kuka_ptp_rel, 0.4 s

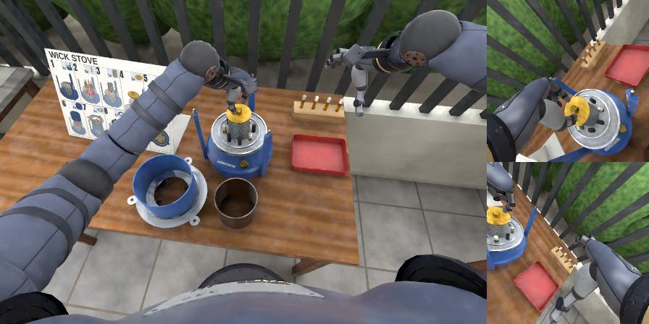R joints 78 69 -79 117 60 -64 46, 528 -280 326, 0 0 -100, 99 13 0, 96, tips 15 -34 109, 21 126 110, 4 127 111, -13 128 107, -30 122 87. L joints 49 10 -50 89 35 -78 16, 579 -34 247, -1 0 -100, -79 61 1, 17, tips 15 -24 124, 15 -69 125, 6 -44 74, -10 -40 66, -22 -39 59. Torso joints 781. Base. Head -5 60. Camera 116 -6 736, 50 -4 -87, -9 -100 0

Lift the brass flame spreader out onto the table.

R: PTP_REL {A1 -0.03, A2 0.01, A3 -0.01, A4 -0.03, A5 -0.02, A6 0.05, A7 -0.03}
L: PTP_REL {A1 -1.40, A2 0.16, A3 -0.54, A4 -0.90, A5 -0.84, A6 2.04, A7 -0.41}
L: GRIP(8.7)
L: SET_thumb({thumb_x 0.2, thumb_y -6.9, thumb_z -0.4})
L: SET_index({index_x 0.2, index_y 6.4, index_z 0.1})
